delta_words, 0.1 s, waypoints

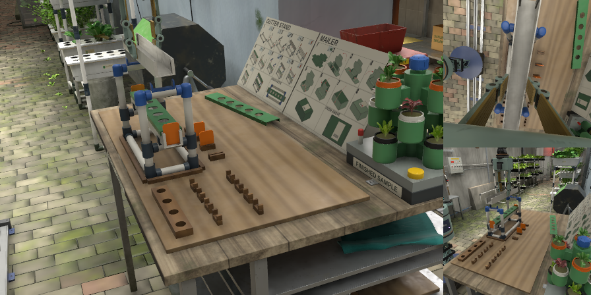R -232 297 1421, 0 100 0, 94 0 35, 49. Base. Camera 628, -3 39 92, 100 7 0

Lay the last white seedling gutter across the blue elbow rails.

R down 6 away 1 tipaway 0 close 7 B500500500
